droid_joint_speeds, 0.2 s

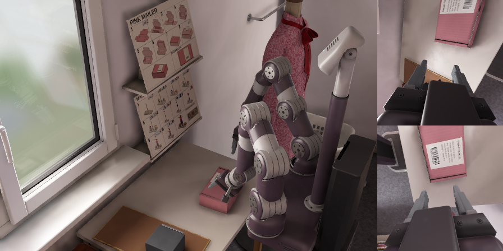R joints 19 39 -16 136 -152 -26 39, 370 -246 920, 2 21 -98, 99 11 4, 60. L joints -39 3 41 136 -156 35 106, 330 41 924, 57 -15 -81, -82 -8 -57, 60. Torso joints 701. Base. Camera -304 1244 2151, 45 -70 -55, -84 -54 0

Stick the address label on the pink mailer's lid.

done
